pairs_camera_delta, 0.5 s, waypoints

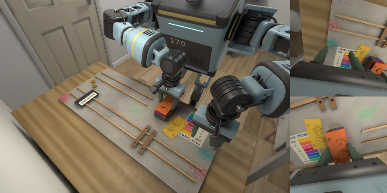R 96 29 646, 0 69 73, -79 -44 42, 54. L 199 143 493, 1 70 71, -79 -44 44, 65. Base. Camera 561, -2 -70 -72

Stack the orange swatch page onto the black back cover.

R: position x=+0 y=+5 z=+6 rotation rx=+0.0 ry=+0.1 rz=+0.0 grip=-5 | L: position x=+0 y=+0 z=+0 | base forward=+0 left=+0 turn_left=+0.0
